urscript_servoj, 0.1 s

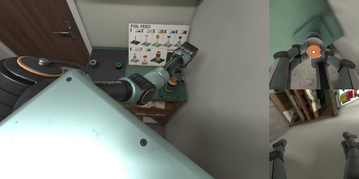R joints -56 5 91 -42 29 45, 165 -185 27, 77 36 -52, 57 -2 82, 126, tips 0 -75 146, 12 74 147, -12 74 147. L joints 39 -12 52 -9 -91 94, 605 126 146, 0 0 -100, -6 -100 0, 24, tips 0 21 145, 12 -20 147, -12 -19 147. Torso joints 929. Base. Head 39 61. Camera 103 41 822, 37 30 -88, 63 -78 0
servoj([-0.9724, 0.0925, 1.5954, -0.7414, 0.5047, 0.7926]) # right
rq_move(0) # right
set_thumb([0.000, -0.075, 0.146]) # right
set_index([0.012, 0.074, 0.147]) # right
set_middle([-0.012, 0.074, 0.147]) # right
servoj([0.6814, -0.2073, 0.9029, -0.1577, -1.5922, 1.6341]) # left
rq_move(207) # left
set_thumb([0.000, 0.021, 0.145]) # left
set_index([0.012, -0.020, 0.147]) # left
set_middle([-0.012, -0.019, 0.147]) # left
set_torso([0.929])
set_base([0.000, 0.000, 0.0000])
set_head([0.6803, 1.0704])

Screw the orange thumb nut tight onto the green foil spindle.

servoj([-0.9723, 0.0927, 1.5944, -0.7402, 0.5055, 0.7915]) # right
servoj([0.6822, -0.2081, 0.9040, -0.1583, -1.5967, 1.1459]) # left
rq_move(237) # left
set_thumb([0.000, 0.004, 0.138]) # left
set_index([0.012, -0.007, 0.143]) # left
set_middle([-0.012, -0.005, 0.142]) # left
set_base([0.000, 0.000, -0.0001])
